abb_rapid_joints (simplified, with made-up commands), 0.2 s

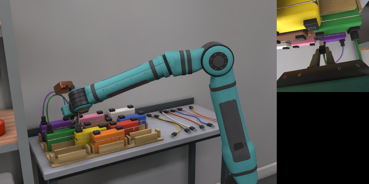R joints -42 9 102 -62 56 88, 733 377 159, 77 -29 -56, 30 95 -8, 19. Base. Camera -442 1144 645, 67 -69 -27, -72 -69 -3
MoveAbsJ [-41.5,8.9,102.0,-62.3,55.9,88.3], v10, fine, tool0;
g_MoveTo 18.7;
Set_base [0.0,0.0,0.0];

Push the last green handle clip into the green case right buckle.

MoveAbsJ [-42.2,8.3,106.0,-72.3,54.5,101.3], v200, fine, tool0;
g_MoveTo 0.0;
Set_base [-0.2,-0.1,0.0];
